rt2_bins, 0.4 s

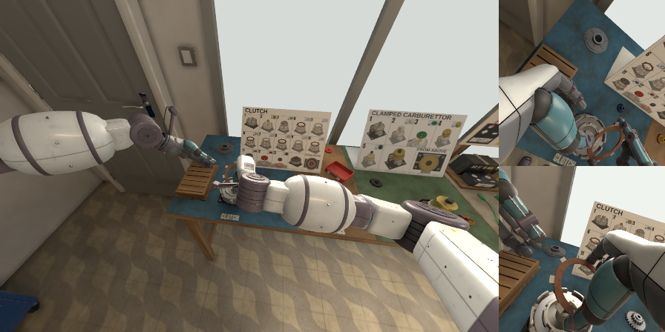R 624 103 129, 33 29 -90, 94 -8 32, 70, tips 21 -2 153, 22 121 155, 9 56 79. L 644 215 179, -5 -85 -53, -61 -39 69, 44, tips 21 -26 153, 30 -90 154, 5 -91 154. Base. Head 6 46. Camera 185 8 645, 69 8 -72, 11 -99 0

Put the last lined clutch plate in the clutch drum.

0 123 134 124 94 155 163 137 129 129 129 128 128 128 128 128 128 142 144 133 160 95 91 106 128 135 128 128 121 128 128 121 128 128 128 128 128 128
